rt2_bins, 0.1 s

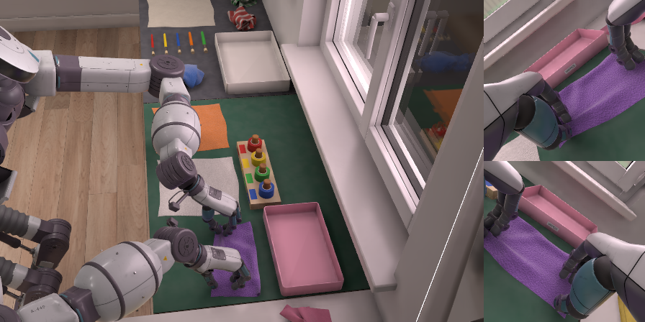R 728 -326 27, 5 1 -100, 99 14 5, 32, tips 21 32 153, 30 84 155, 6 84 154. L 726 -142 20, 5 -1 -100, -100 7 -5, 2, tips 22 -49 152, 30 -71 153, 6 -70 153. Base. Camera 675 -1175 1287, 7 72 -69, 100 -6 4

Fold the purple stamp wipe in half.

0 127 128 126 128 128 128 186 128 128 128 128 128 128 128 128 128 128 128 128 128 128 128 255 128 128 128 128 128 128 128 128 128 128 128 128
